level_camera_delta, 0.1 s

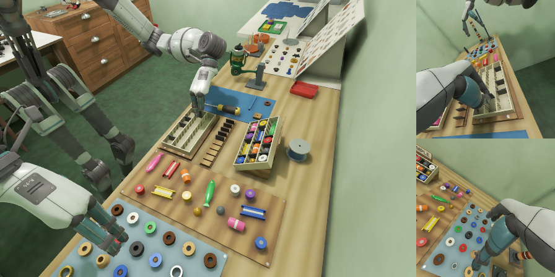R -246 410 162, 0 100 0, 89 0 -45, 119, tips 21 -14 152, 30 130 154, 6 130 155. L -54 529 653, -7 99 -14, 20 15 97, 0, tips 22 -49 153, 26 -66 155, 9 -55 79. Base. Camera 582, -2 73 69, 100 3 0

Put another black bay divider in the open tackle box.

R500500500t500500500i500500500m500500500 L500503500t502484494i502516494m500500500 B500500500
